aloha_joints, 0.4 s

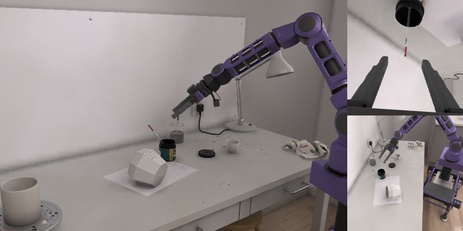R joints 90 37 40 99 19 11 -63, 431 -522 958, 65 -33 -68, 36 93 -10, 60. Torso joints 53. Camera 881 803 1312, -31 -92 -25, -95 31 2
[1.562, 0.653, 0.695, 1.728, 0.335, 0.197, -1.099, 0.75, 0.053]

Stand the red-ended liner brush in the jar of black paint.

done
